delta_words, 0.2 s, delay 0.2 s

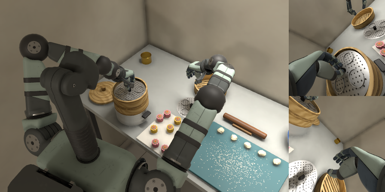R 156 863 931, -7 99 11, -53 -13 83, 30, tips 12 18 104, 18 60 105, 3 61 105, -11 61 102. L -127 844 884, -1 100 2, -40 2 -91, 7, tips 13 -28 104, 20 -47 105, 5 -50 105, -8 -35 48. Base. Camera 1022, -5 72 70, 100 7 0

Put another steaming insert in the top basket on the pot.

R right 0 open 1t500500500i500500500m500500500r500500500 L down 19 near 1 tipaway 0 close 7t499493498i499503499m500505498r500501501 B500500500
